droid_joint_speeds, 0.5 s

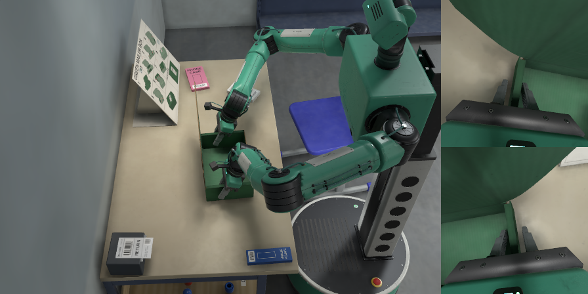R joints 65 38 -84 108 -134 77 -112, 606 -135 48, 41 3 -91, 7 -100 0, 34. L joints 97 29 -125 109 57 -59 99, 594 131 49, 41 3 -91, 8 -100 0, 31. Torso joints 684. Base. Camera 593 1193 1441, 0 -68 -74, -100 3 -3

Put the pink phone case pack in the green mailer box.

[0.22, 0.13, 0.23, -0.13, 0.95, 0.51, -0.11, 0.29, 0.25, 0.26, 0.15, 0.01, 1.19, -0.25, -0.85, 0.52, -0.004, 0.000, 0.000, 0.000]
